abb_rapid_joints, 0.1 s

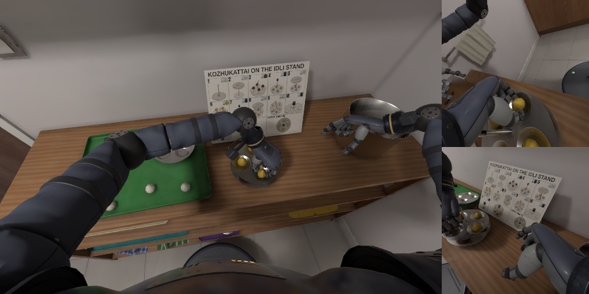R joints 6 55 10 87 95 -81 -20, 464 -419 153, -19 46 -87, 93 38 0, 52, tips 15 1 125, 15 92 126, 6 44 74, -10 40 66, -21 39 60. L joints 64 0 -85 76 93 -65 -56, 395 -168 83, 0 0 -100, 55 83 0, 14, tips 15 -25 124, 15 -65 125, 6 -45 64, -10 -42 57, -22 -41 52. Torso joints 800. Base. Head -3 55. Camera 122 -5 641, 57 -3 -82, -6 -100 0
T_ROB_R: MoveAbsJ [6.0,55.2,10.4,86.8,94.8,-81.1,-19.5], vmax, fine, tool0;
T_ROB_R: g_MoveTo 51.8;
T_ROB_R: Set_thumb [15.2,1.0,124.6];
T_ROB_R: Set_index [14.9,92.1,125.6];
T_ROB_R: Set_middle [6.2,43.5,74.4];
T_ROB_R: Set_ring [-9.6,40.1,66.1];
T_ROB_R: Set_little [-21.4,39.0,60.0];
T_ROB_L: MoveAbsJ [63.6,0.1,-84.6,76.0,92.9,-65.1,-55.9], vmax, fine, tool0;
T_ROB_L: g_MoveTo 14.4;
T_ROB_L: Set_thumb [15.4,-25.4,124.1];
T_ROB_L: Set_index [15.2,-65.1,125.2];
T_ROB_L: Set_middle [6.3,-44.6,64.3];
T_ROB_L: Set_ring [-9.7,-42.4,57.2];
T_ROB_L: Set_little [-21.8,-41.3,52.0];
Set_torso [800.5];
Set_base [0.0,0.0,0.0];
Set_head [-3.4,55.0];

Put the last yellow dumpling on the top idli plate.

T_ROB_R: g_MoveTo 52.0;
T_ROB_R: Set_thumb [15.1,0.8,124.6];
T_ROB_R: Set_middle [6.2,43.8,74.8];
T_ROB_R: Set_little [-21.1,39.3,60.3];
T_ROB_L: MoveAbsJ [64.0,0.3,-84.3,76.8,93.0,-65.4,-55.1], vmax, fine, tool0;
T_ROB_L: g_MoveTo 15.9;
T_ROB_L: Set_thumb [15.4,-23.9,124.1];
T_ROB_L: Set_index [15.2,-66.7,125.4];
T_ROB_L: Set_middle [6.2,-44.8,65.0];
T_ROB_L: Set_ring [-9.8,-42.6,57.2];
T_ROB_L: Set_little [-21.5,-41.4,51.9];
